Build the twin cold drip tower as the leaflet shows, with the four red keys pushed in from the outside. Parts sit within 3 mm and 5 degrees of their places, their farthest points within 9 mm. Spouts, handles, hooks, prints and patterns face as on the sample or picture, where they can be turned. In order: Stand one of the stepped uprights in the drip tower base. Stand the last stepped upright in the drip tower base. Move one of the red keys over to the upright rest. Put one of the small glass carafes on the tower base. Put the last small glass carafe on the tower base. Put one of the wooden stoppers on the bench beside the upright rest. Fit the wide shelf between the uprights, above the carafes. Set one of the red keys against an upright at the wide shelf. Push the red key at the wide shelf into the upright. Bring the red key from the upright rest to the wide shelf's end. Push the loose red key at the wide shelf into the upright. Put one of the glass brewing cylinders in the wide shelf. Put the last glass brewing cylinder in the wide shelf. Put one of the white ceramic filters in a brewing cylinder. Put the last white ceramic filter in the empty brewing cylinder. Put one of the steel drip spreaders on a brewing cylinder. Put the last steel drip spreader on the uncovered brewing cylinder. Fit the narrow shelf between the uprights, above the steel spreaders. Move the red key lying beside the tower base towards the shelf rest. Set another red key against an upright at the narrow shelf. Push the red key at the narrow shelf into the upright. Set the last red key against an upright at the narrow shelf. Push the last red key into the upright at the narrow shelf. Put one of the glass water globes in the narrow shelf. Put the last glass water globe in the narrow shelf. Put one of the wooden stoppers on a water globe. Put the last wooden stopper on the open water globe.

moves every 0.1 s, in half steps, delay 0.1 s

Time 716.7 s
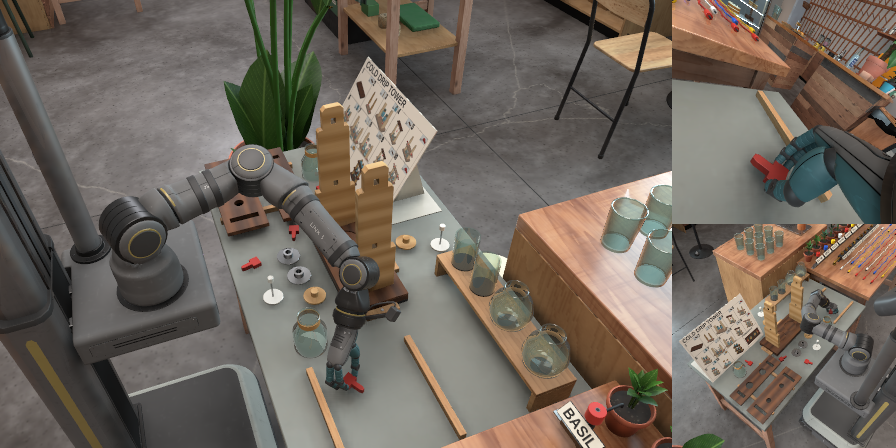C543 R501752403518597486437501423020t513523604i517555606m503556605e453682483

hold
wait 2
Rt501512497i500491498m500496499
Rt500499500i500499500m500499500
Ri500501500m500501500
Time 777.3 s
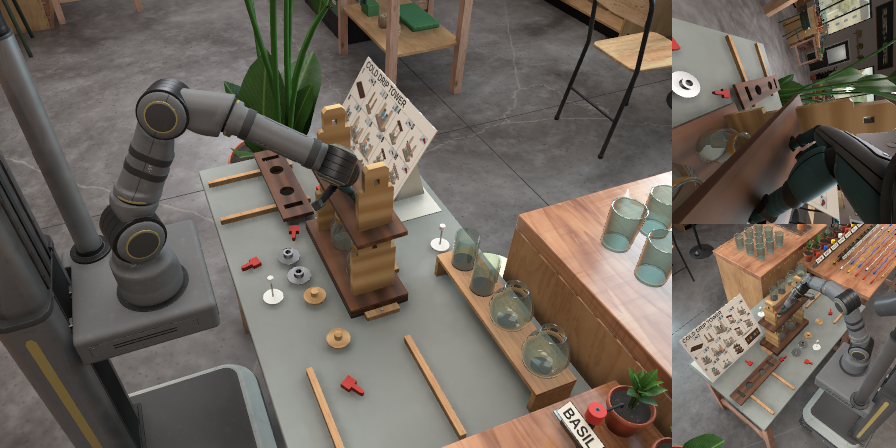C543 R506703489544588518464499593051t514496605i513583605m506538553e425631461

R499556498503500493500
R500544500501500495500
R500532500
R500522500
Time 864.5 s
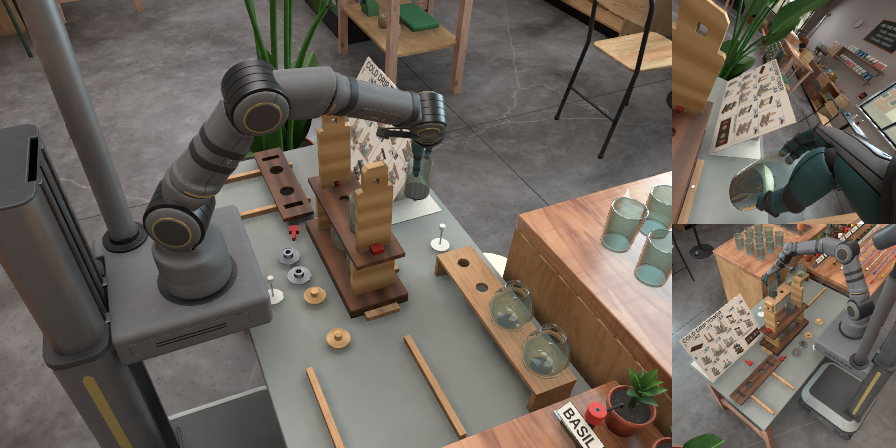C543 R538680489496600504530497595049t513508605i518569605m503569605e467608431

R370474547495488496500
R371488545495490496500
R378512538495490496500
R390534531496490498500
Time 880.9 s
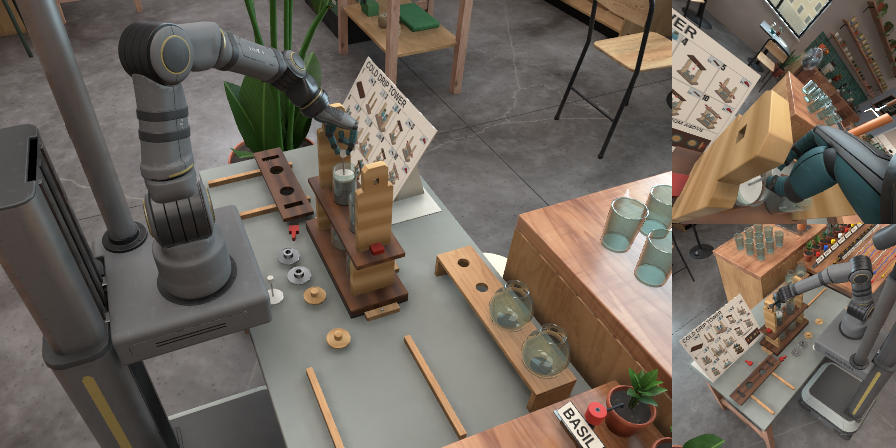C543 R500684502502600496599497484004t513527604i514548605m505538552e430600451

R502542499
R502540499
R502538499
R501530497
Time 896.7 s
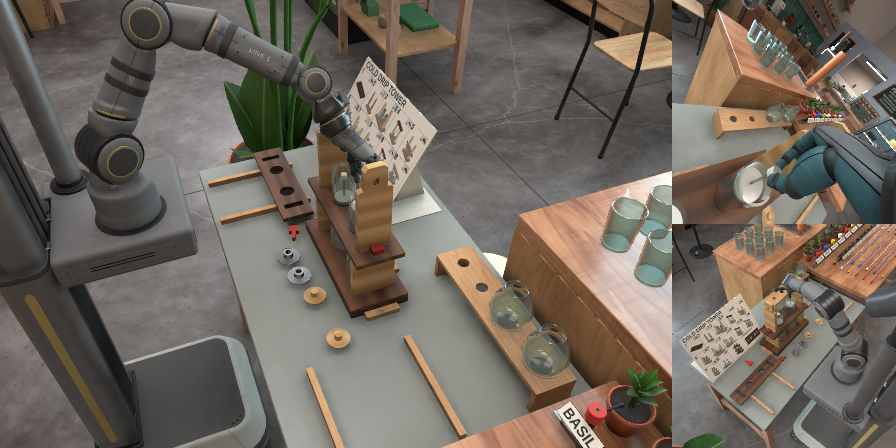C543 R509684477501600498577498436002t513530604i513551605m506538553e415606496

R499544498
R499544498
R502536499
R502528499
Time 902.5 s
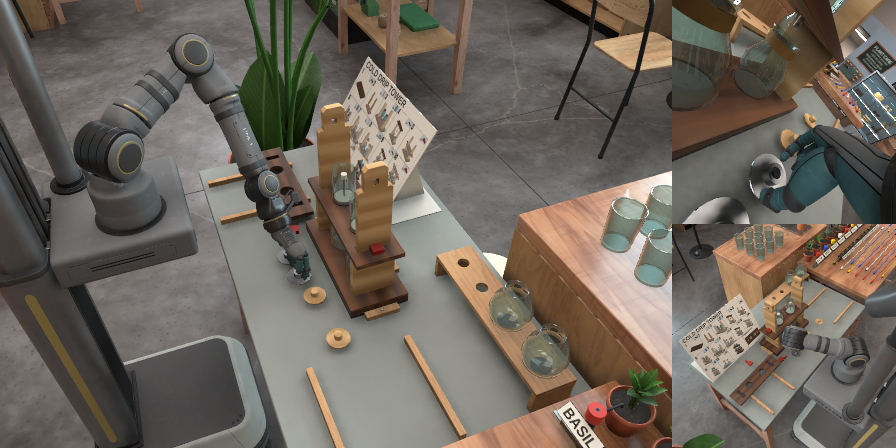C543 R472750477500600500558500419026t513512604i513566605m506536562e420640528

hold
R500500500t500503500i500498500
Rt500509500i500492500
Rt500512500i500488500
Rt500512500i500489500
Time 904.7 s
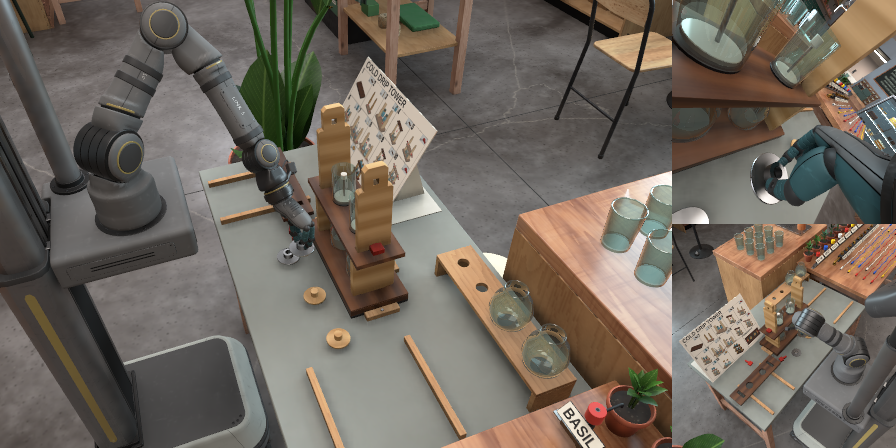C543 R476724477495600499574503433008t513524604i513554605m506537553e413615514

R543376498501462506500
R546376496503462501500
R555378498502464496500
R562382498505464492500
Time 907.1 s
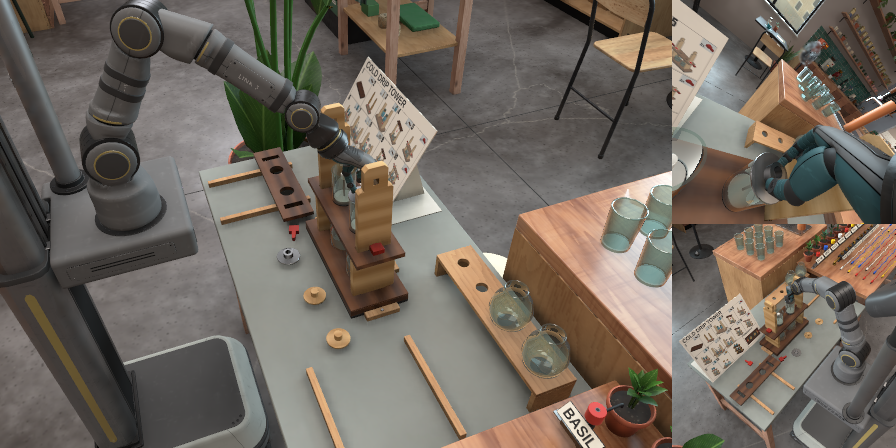C543 R509690477502600500599498484009t513524604i513554605m506538553e415604484

hold
hold
Rt500505499i501495499
Rt499500500i500499500
Rt500499500i500501500
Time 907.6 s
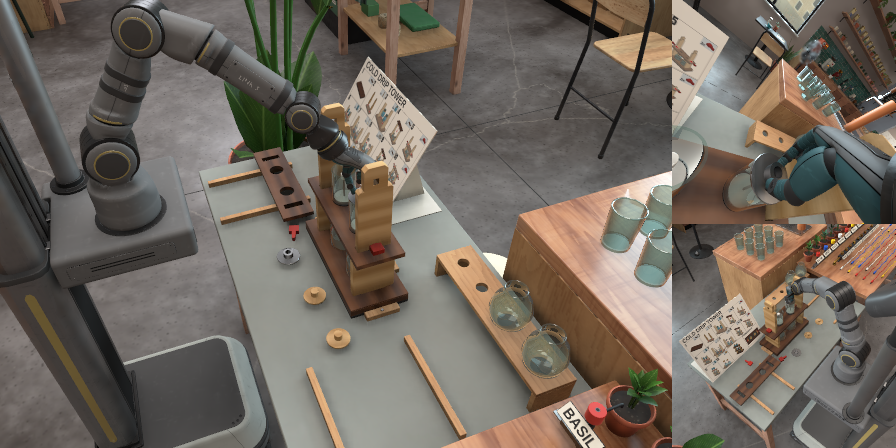C543 R509690477502600500599498484011t512523604i512556605m506538553e415604484

Rt500498500i500501500
Rt500498500i500502500
Rt500497500i500503500
Rt500497500i500503500
Rt500497500m500499503
Rt500497500i500502500m500499506
Ri500502500m500499507
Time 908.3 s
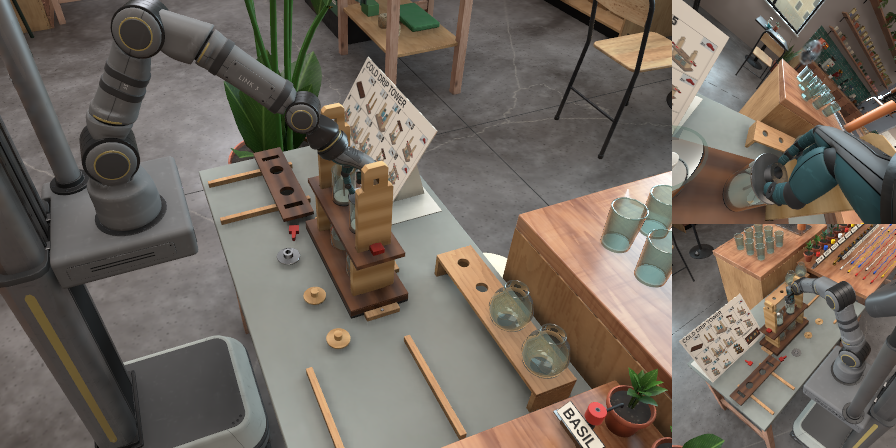C543 R509690477502600500599498484016t512519604i512559605m506537554e415604484

R502494499
R502484499m499500504
R493468504t500495500i500505500
R481452511497500499500
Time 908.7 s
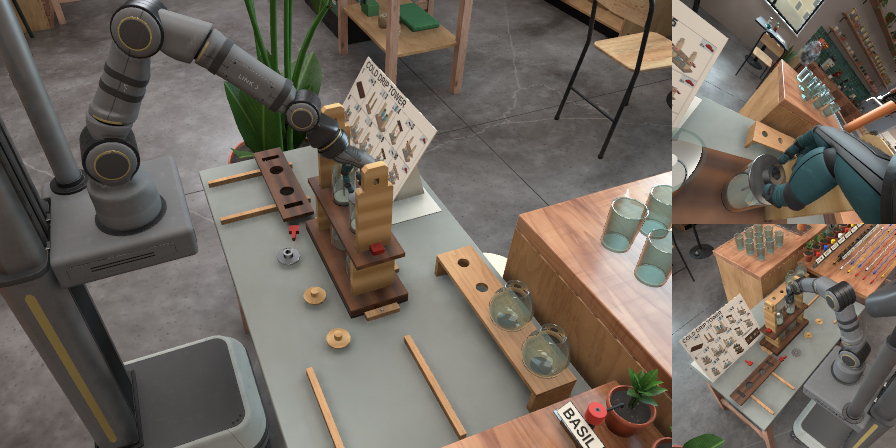C543 R510689477502600500599498484018t512517604i512561605m505536561e415603484

R456460524497496499500
R428494539496486498500
R408536545495476496500
R404568546493464497500
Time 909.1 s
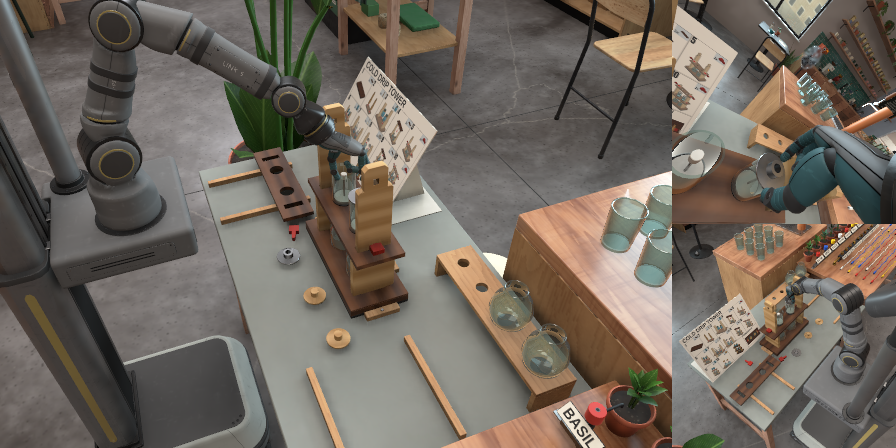C543 R499685483504600498599496490025t512513604i512566605m505536562e404599483

R413578538493460497500
R429578529496460500500
R439572523496464500500
R441576519498464504500
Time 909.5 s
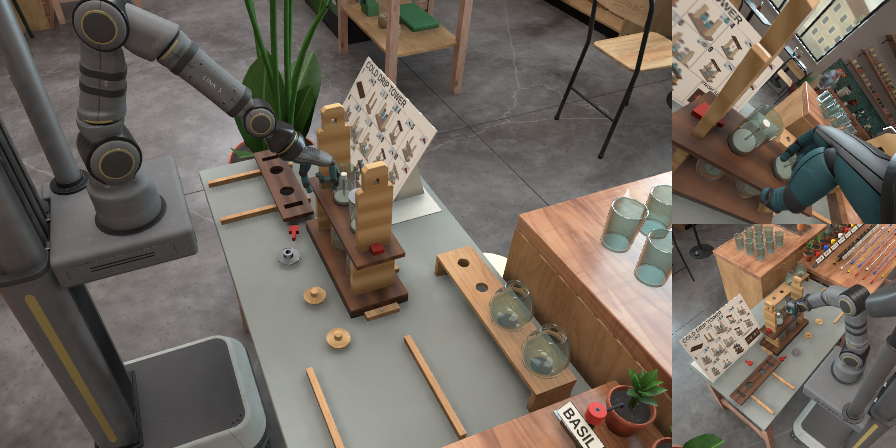C543 R487697488506600495599495511025t512513604i512566605m505536562e401598481

R436586522499460505500
R432600522502456508500
R431610520505454509500e575530478
R433618517507456508500e596544478
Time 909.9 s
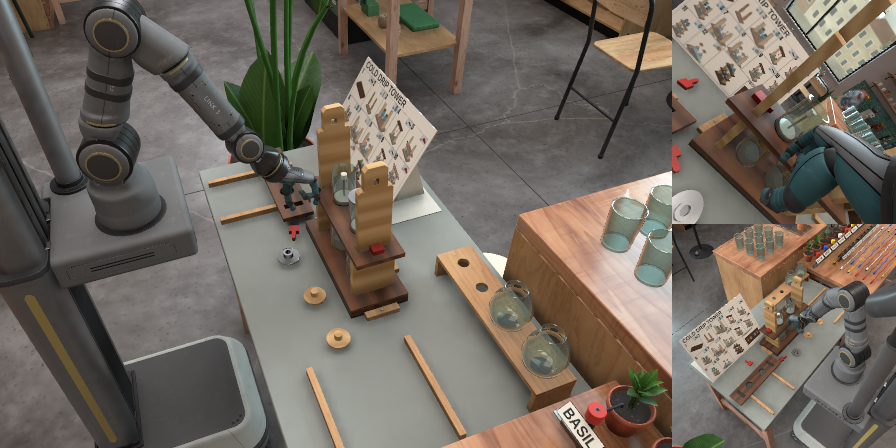C543 R475715491504600496593498537025t512513604i512566605m505536562e410601477

R440622513507458508500
R453618507506466506500
R472608503505476504500
R484584500
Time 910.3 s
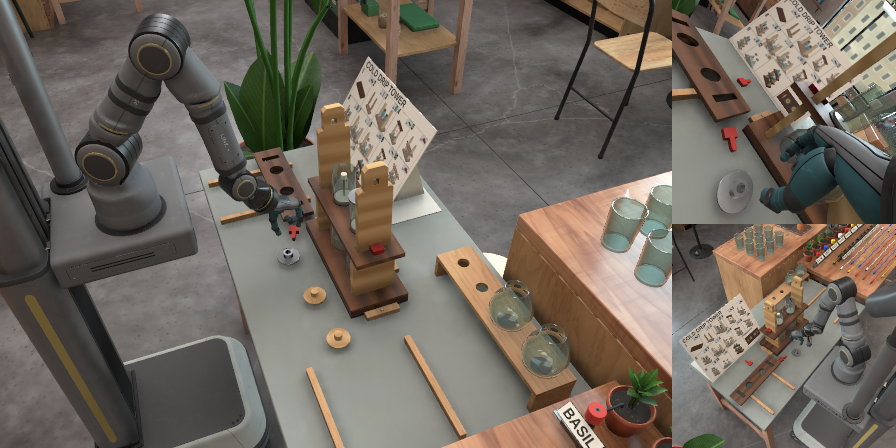C543 R466735493500600500583500556025t512513604i512566605m505536562e428612474

R495560499
R497534499
R500516500
hold
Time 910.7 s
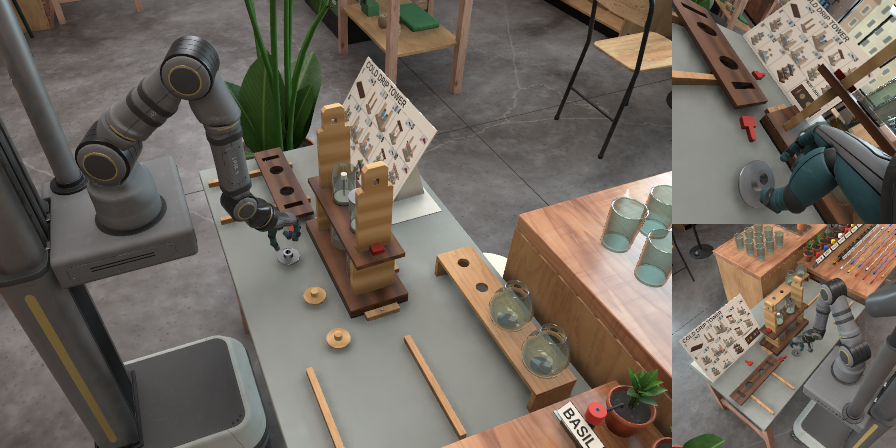C543 R465743493500600501582500558025t512513604i512566605m505536562e435618474

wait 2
R502506499498500501500
R502516499
R502528499
R502534499
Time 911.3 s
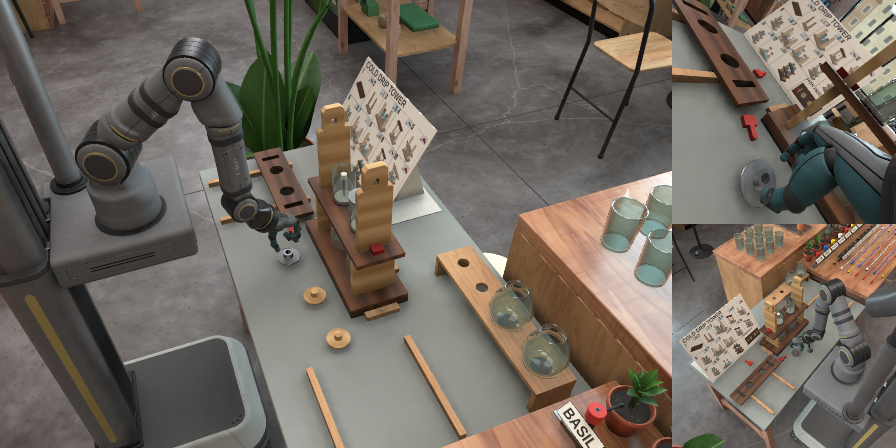C543 R465744493500600500582500558025t512513604i512566605m505536562e437620474

R502532499
R502526499
hold
R500506500
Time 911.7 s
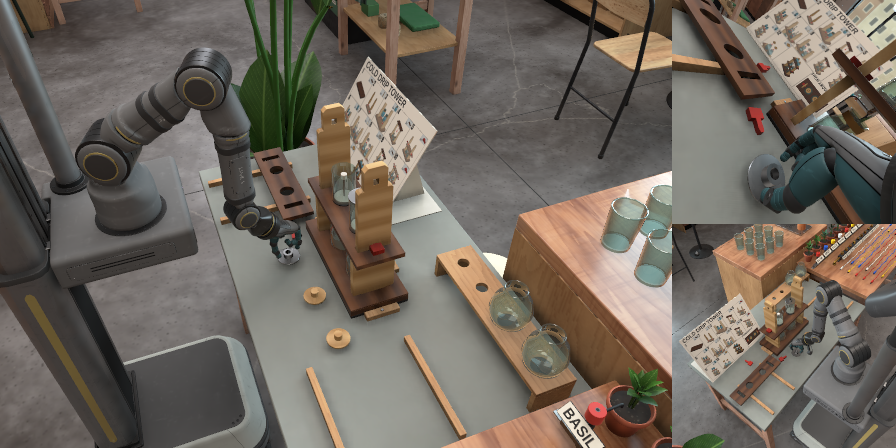C543 R465749493500600500582500558025t512513604i512566605m505536562e440624475

hold
Rt500503500i500497500
Rt500508500i500492500
Rt500512500i500488500
Rt500511500i500489500
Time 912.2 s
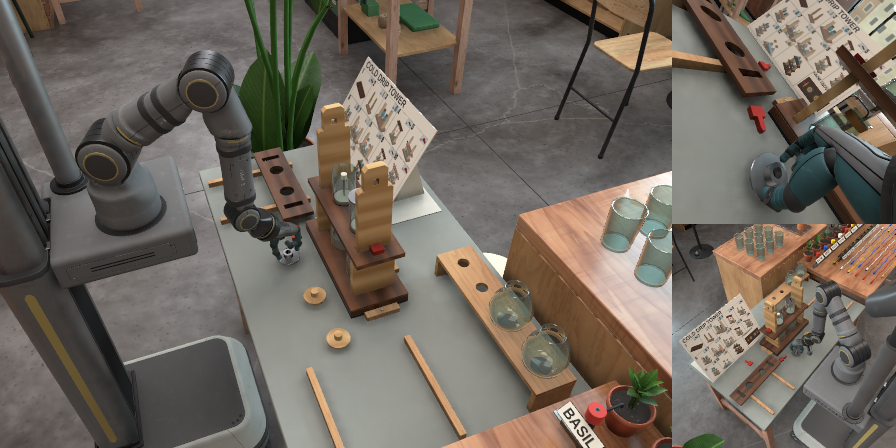C543 R465750493500600500582500558021t512516604i512563605m505536562e441625475

Rt500510500
Rt501501499i501497499
Rt501505498i501493497m500500498
Rt501508497i502488496m500500497
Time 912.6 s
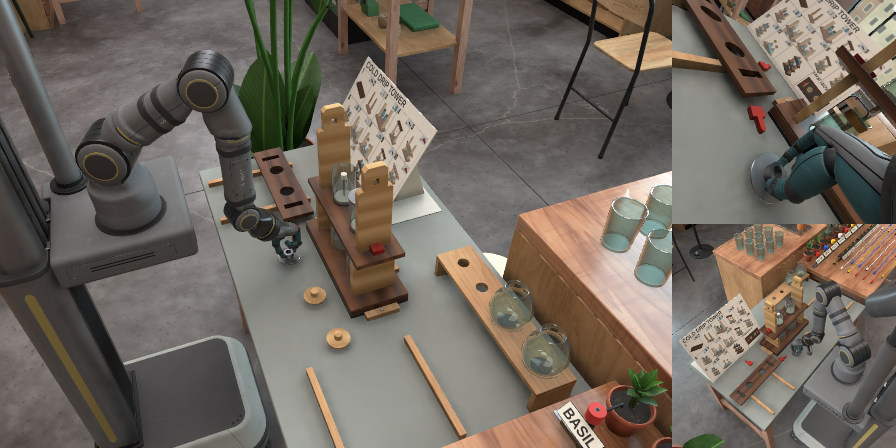C543 R465750493500600500582500558009t512524605i512556606m505536562e440625475

Rt501510497i502490497
Rt501511497m500500497
R500498500
R500490500i501490497m500500497
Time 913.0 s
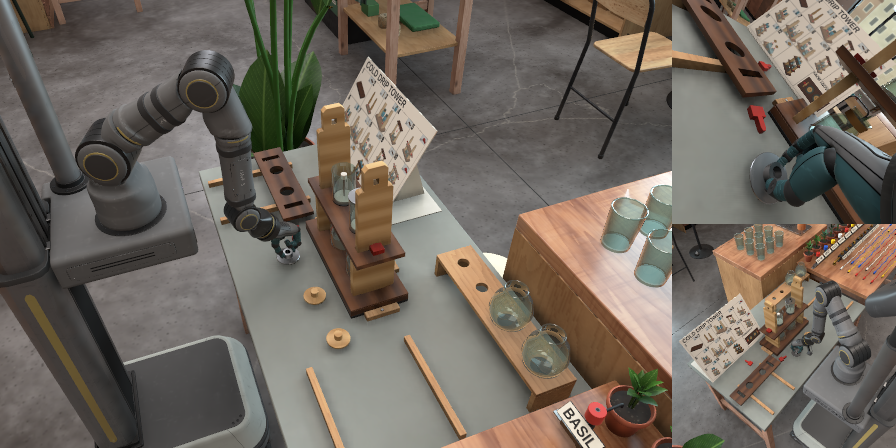C543 R465750493500600500582500558009t513524604i514554605m505536559e441625475

R500476500
R502450499496500500500
R504424500491502501500m501500498
R510398501481502504500
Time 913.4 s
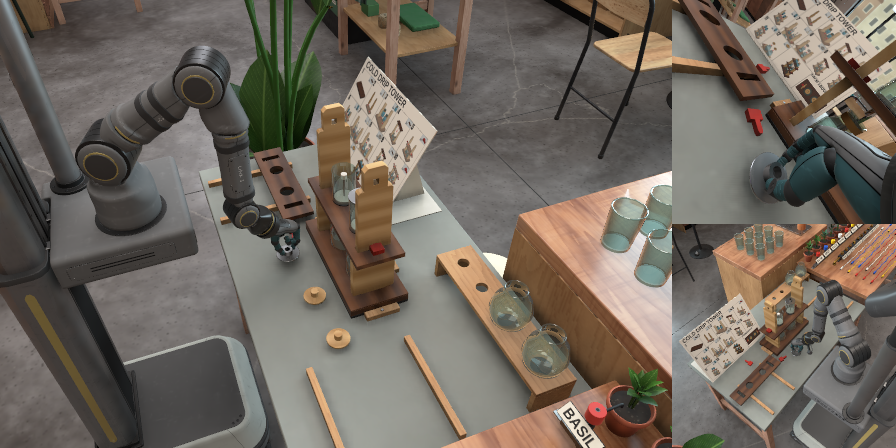C543 R465747493500600499582501558008t513524604i514554605m505536556e438622475

R516382500473500505500
R524374497462498506500m500501498
R528374497456496505500
R537376496455498506500
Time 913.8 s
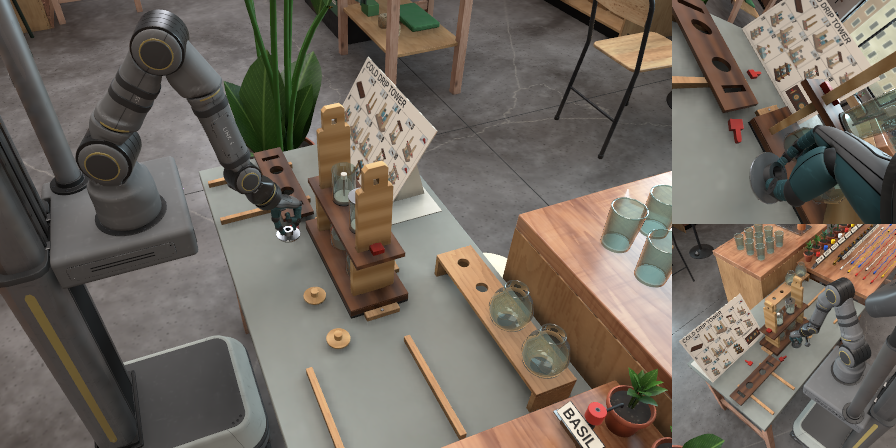C543 R467728493498599485582510557009t513524604i513554605m506537554e421606478

R545376497459498506500
R554374493469502502500
R560374492481506500500
R565378492500512496500
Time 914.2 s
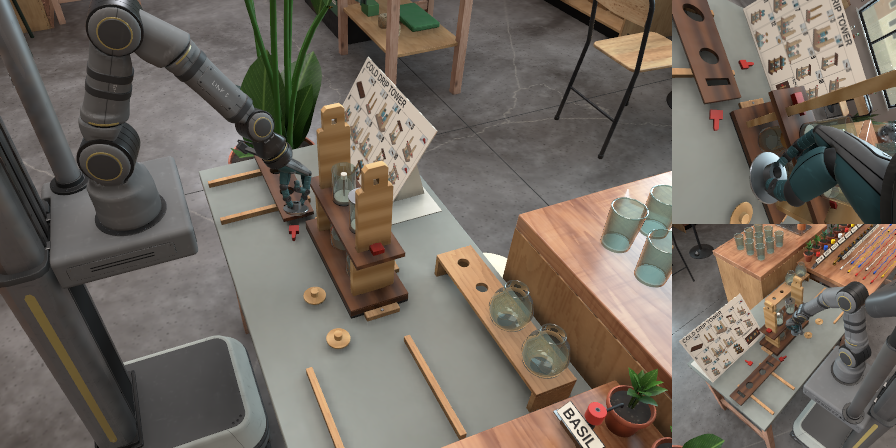C543 R474707491495592462580526553009t513524604i513554605m506537553e405599479

R569382494515516494500
R571390497528518493500
R572398504534520491500
R571410513539520491500
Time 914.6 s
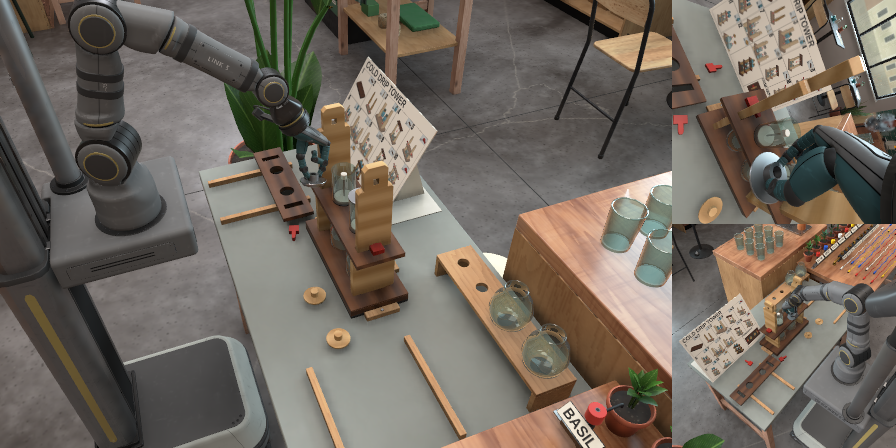C543 R487684491495595469586520547009t513524604i513554605m506537553e400598477

R571428525540522490500
R559474544539520491500
R545522552533518492500
R527556545523512496500
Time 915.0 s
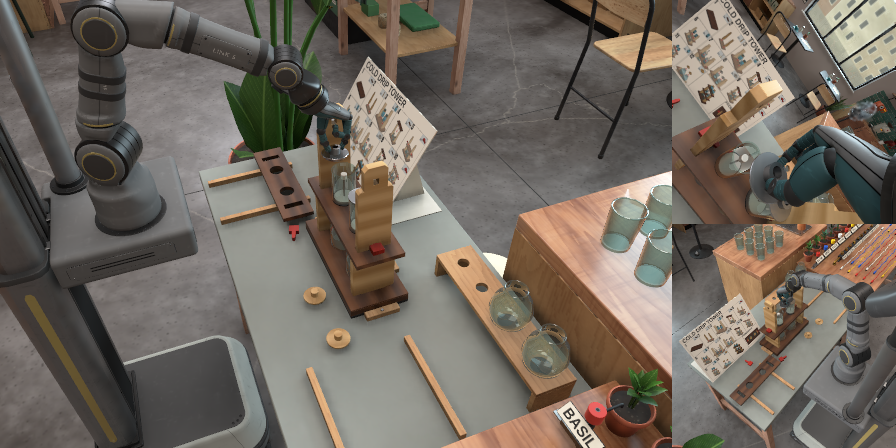C543 R497674495498599489592506540009t513524604i513554605m506537553e403598476

R511566526
R503558510
R498544501
R500524500
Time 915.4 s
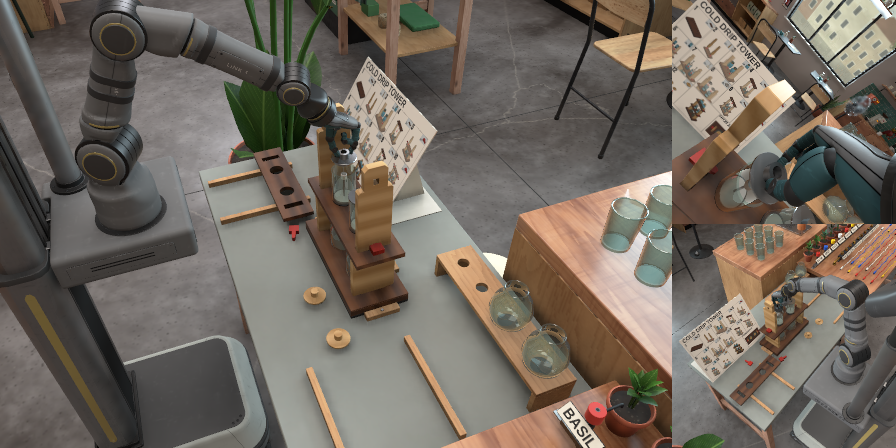C543 R501685501499600499594501535009t513524604i513554605m506537553e410601476

hold
R502502499
hold
hold
hold
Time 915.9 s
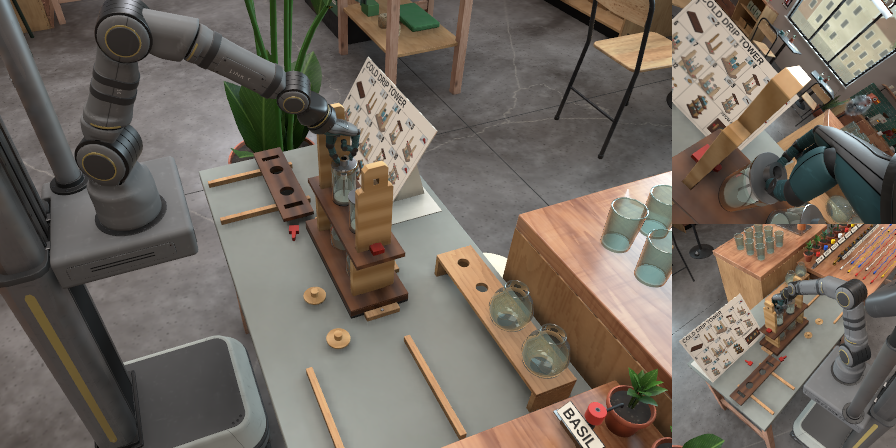C543 R501687501499600499594501535009t513524604i513554605m506537553e411601476

R499504498502500499500
R499508498
R499512498
R500514500
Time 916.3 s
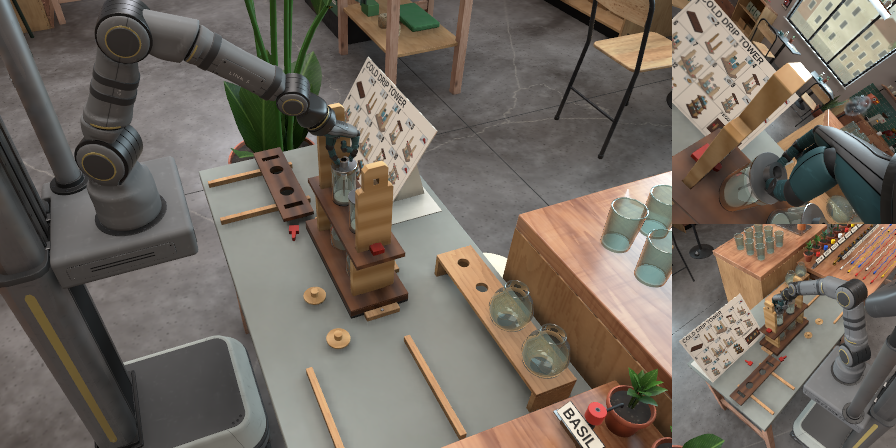C543 R501688501500600500594500535009t513524604i513554605m506537553e411601476

R502514499
R502512499
hold
hold
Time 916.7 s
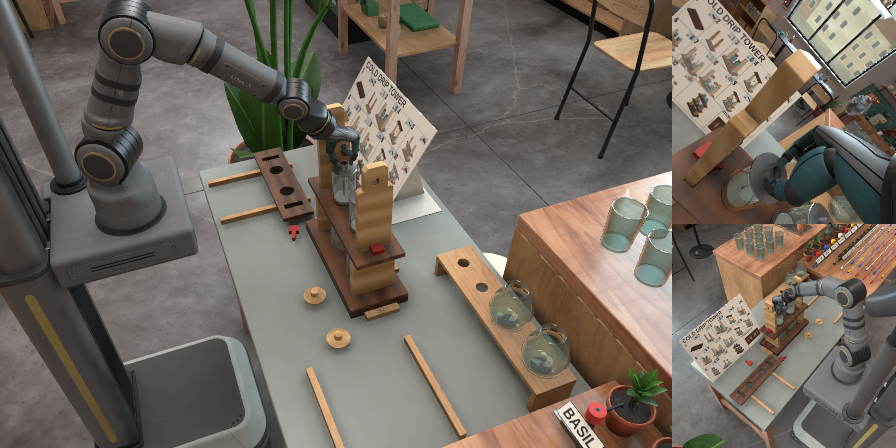C543 R501690501500600500594500535009t513524604i513554605m506537553e412601476

R500500500
hold
hold
Rt501505499i500495499
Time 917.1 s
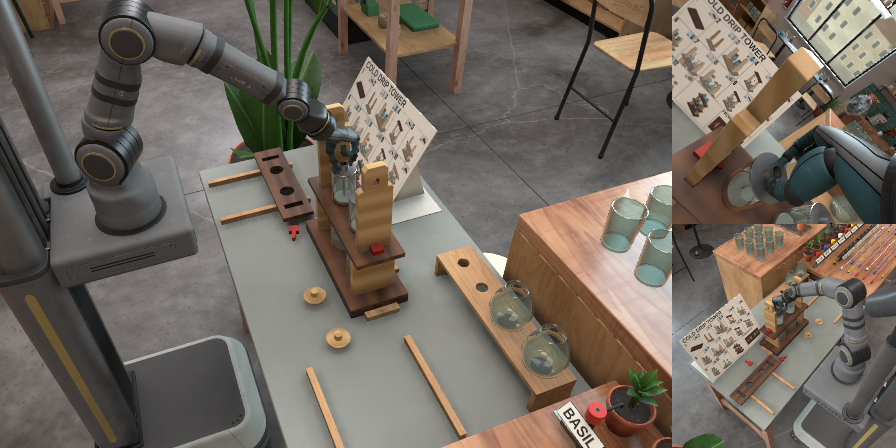C543 R501690501500600500594500535009t513524604i513554605m506537553e412602476

Rt500499500i500499500
Ri500501500
Rt500498500i501501500
Rt500498500i500502500
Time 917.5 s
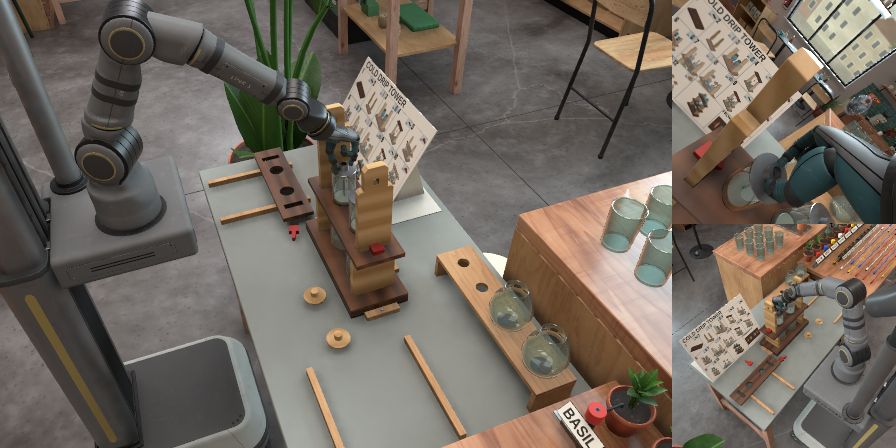C543 R501690501500600500594500535011t513522604i513555605m506537553e412602476

Rt500497500i500503500
hold
Rt500497500i500503500m500499504
Ri500503500m500500505
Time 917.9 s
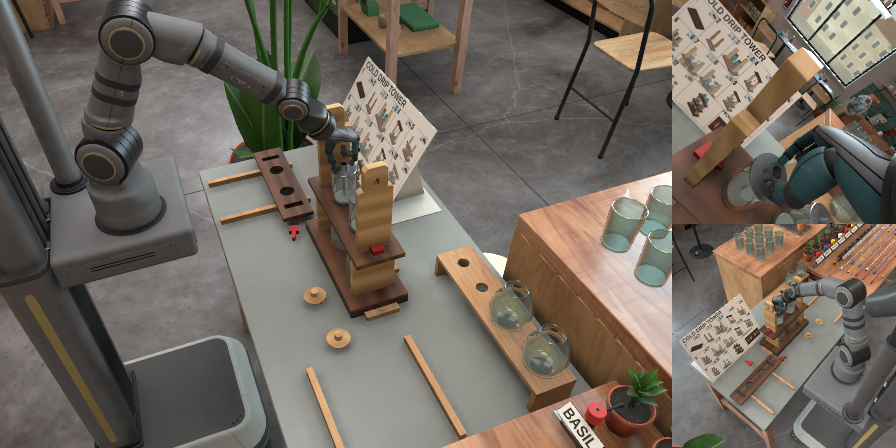C543 R501690501500600500594500535015t513519604i513558605m506537553e412602476

Rm500500506
R502496499m500500505
R502490499i499501500m500500504
R502482499
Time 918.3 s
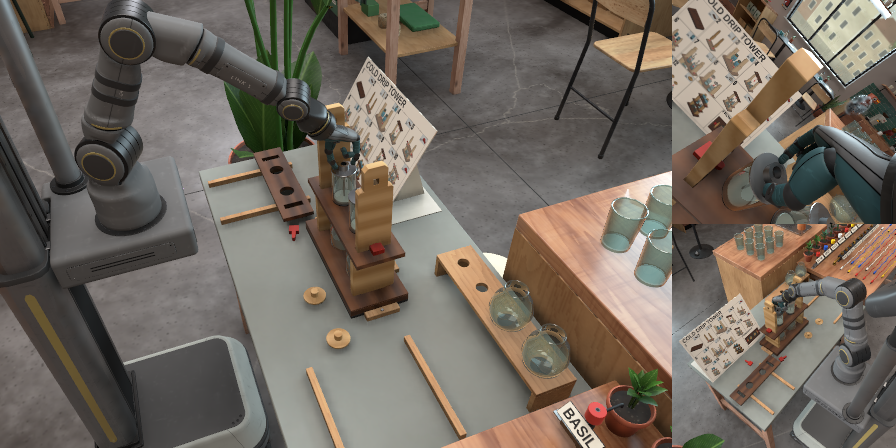C543 R501690501500600500594500535018t513518604i513561605m506537560e412601476

R500478500m499500502
R500482500
Rm500500501
R500496500
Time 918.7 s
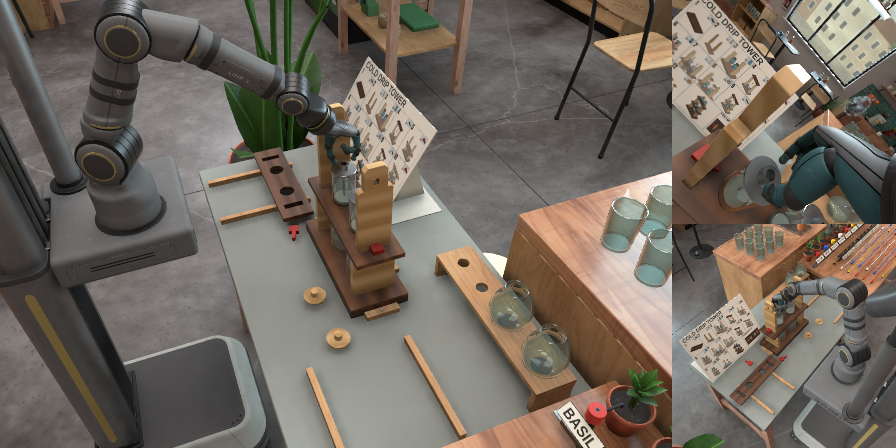C543 R501687501500600500594500535018t513518604i512561605m505537562e411601476

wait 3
Rt500498501i500502501
Rt500493502i501508502m499501508
Rt500483501i502516501m498508526
Rt500477500i504519500m497531540
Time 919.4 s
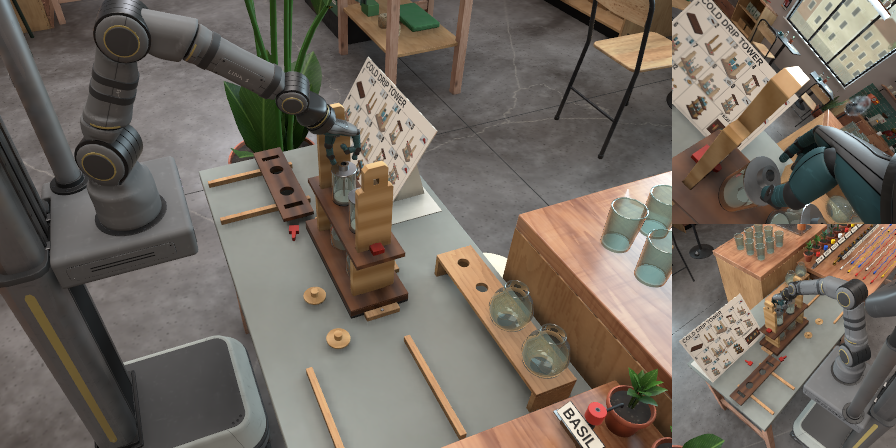C543 R500687501500600500594500535030t512511606i513570607m505537572e410601476

Rt500479498i505519498m498550533
Rm500539517
Ri502506498m501524502
Rm501511499
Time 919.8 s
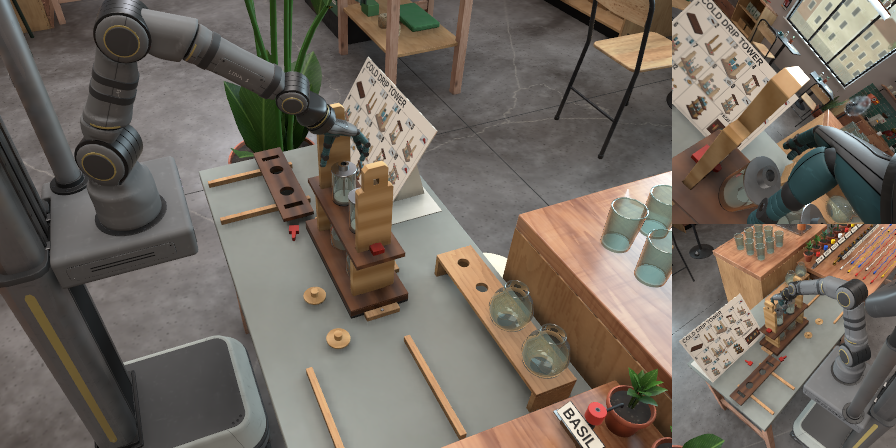C543 R500687501500600500594500535080t512491604i518587605m503581606e410601476

hold
hold
hold
hold
R502490499500502500500t500503501i500499500m500496500
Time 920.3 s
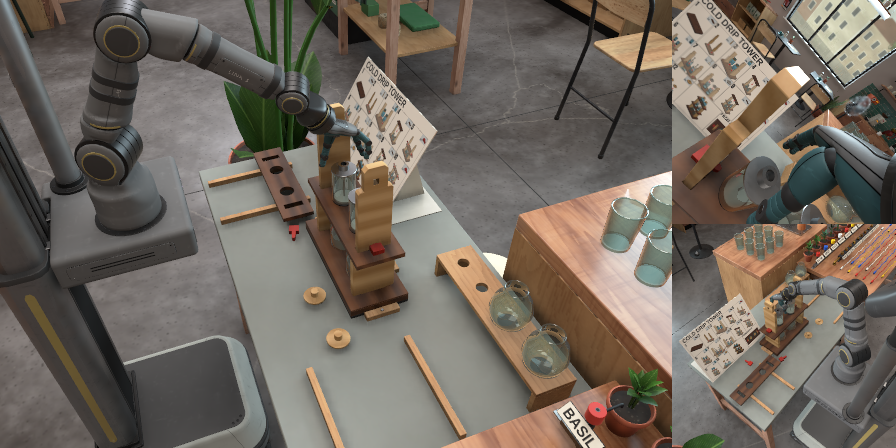C543 R500687501500600500594500535080t512490603i518586605m504589605e410601476

R500476500500506500500
R499454503500510500500m500497500
R498432508500516500500
R497408518498524501500
